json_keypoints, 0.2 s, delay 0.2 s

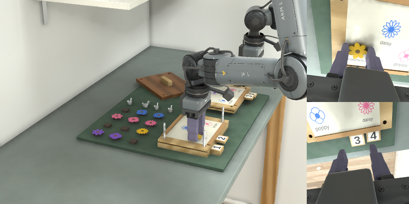R 168 -222 102, 0 0 -100, 1 -100 0, 44. L 232 128 52, 0 0 -100, -4 -100 0, 35. Base. Camera -207 1351 737, 39 -83 -41, -91 -42 -1
{"right": {"points": [168.2, -222.0, 222.0, 167.7, -189.8, 102.0, 168.2, -254.2, 102.0]}, "left": {"points": [232.4, 128.2, 172.5, 231.4, 100.5, 52.5, 233.4, 155.8, 52.5]}, "base": [0.0, 0.0, 0.000]}

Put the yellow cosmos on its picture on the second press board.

{"left": {"points": [232.3, 128.3, 168.9, 231.3, 93.1, 48.9, 233.9, 163.3, 48.9]}, "base": [-0.1, -0.1, 0.000]}
